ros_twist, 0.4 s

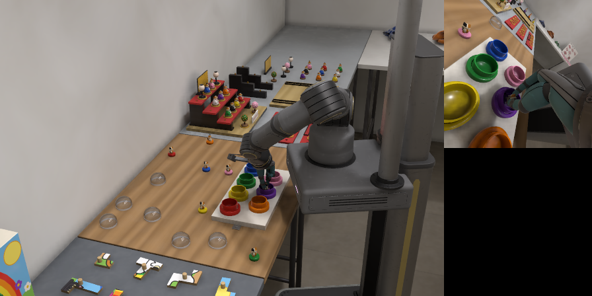R 244 -54 56, 0 0 -100, -58 -81 0, 3, tips 13 28 104, 14 50 105, 5 37 59. Base. Camera 418 1363 936, -2 -89 -46, -100 4 -3

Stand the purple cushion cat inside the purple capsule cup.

twist: {linear: {x: 0.001, y: 0.001, z: 0.002}, angular: {x: 0.00, y: 0.00, z: 0.00}}
gripper: {position: 0.004}
thumb: {thumb_x: 0.001, thumb_y: -0.012, thumb_z: 0.002}
index: {index_x: -0.001, index_y: 0.010, index_z: 0.002}
middle: {middle_x: 0.000, middle_y: 0.000, middle_z: 0.000}
cmd_vel: {linear: {x: 0.000, y: 0.000}, angular: {z: 0.000}}
